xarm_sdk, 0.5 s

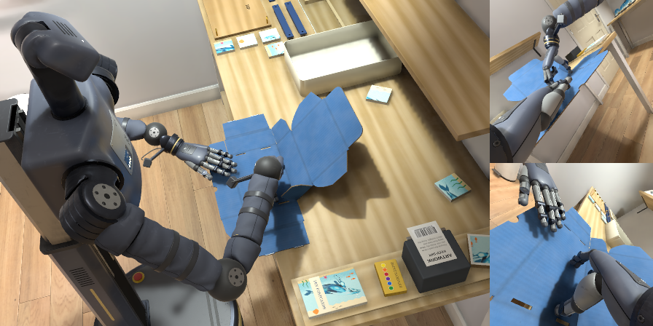R 462 59 797, 15 1 -99, 3 100 1, 86, tips 15 -4 124, 24 97 125, 7 96 125, -10 40 66, -21 39 60. L 290 172 753, 36 -26 -90, -72 53 -45, 28, tips 56 -104 74, 27 -143 97, 4 -150 106, -17 -144 99, -40 -123 85. Base. Camera 350 -925 2030, 3 66 -75, 97 -19 -13
right.set_servo_cartesian([462.4, 58.8, 796.5, 179.2, 8.3, 178.4])
right.set_gripper_position(763)
right.move_thumb(14.7, -4.3, 124.4)
right.move_index(23.6, 97.5, 124.9)
right.move_middle(6.7, 96.3, 125.2)
right.move_ring(-9.7, 40.3, 65.8)
right.move_little(-21.5, 39.2, 59.6)
left.set_servo_cartesian([290.3, 172.2, 753.5, -153.6, 0.0, -126.5])
left.set_gripper_position(246)
left.move_thumb(56.0, -103.8, 74.4)
left.move_index(26.8, -143.4, 97.5)
left.move_middle(4.2, -149.9, 105.9)
left.move_ring(-17.1, -143.6, 99.5)
left.move_little(-39.7, -123.1, 85.1)
base.move(0.0, 0.0, 0.0)

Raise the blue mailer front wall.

right.set_servo_cartesian([462.7, 56.6, 784.0, 179.8, 8.1, 178.3])
right.set_gripper_position(736)
right.move_thumb(16.7, -0.4, 125.3)
right.move_index(23.7, 99.9, 124.4)
right.move_middle(6.6, 96.5, 125.2)
right.move_ring(-9.7, 40.3, 65.7)
right.move_little(-21.0, 39.0, 59.5)
left.set_servo_cartesian([198.7, 151.9, 737.6, -150.0, -0.1, -134.0])
left.set_gripper_position(237)
left.move_thumb(55.0, -103.9, 74.4)
left.move_index(26.6, -139.9, 100.4)
left.move_middle(4.6, -153.4, 102.1)
left.move_ring(-18.2, -145.4, 96.7)
base.move(0.1, 0.0, 0.0)
